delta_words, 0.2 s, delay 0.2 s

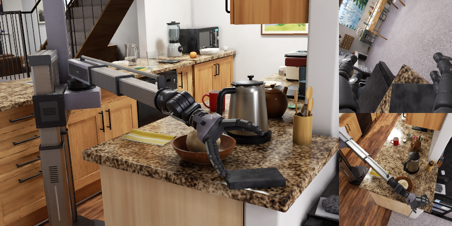R 174 369 989, 61 38 -70, -64 75 -16, 126, tips 18 -74 146, 18 74 146, -18 74 146, -18 -74 147. Camera 1405, -1 25 97, 100 4 0

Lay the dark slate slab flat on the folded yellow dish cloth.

R down 35 tipaway 0t500499500i500500500m500500500r500500500
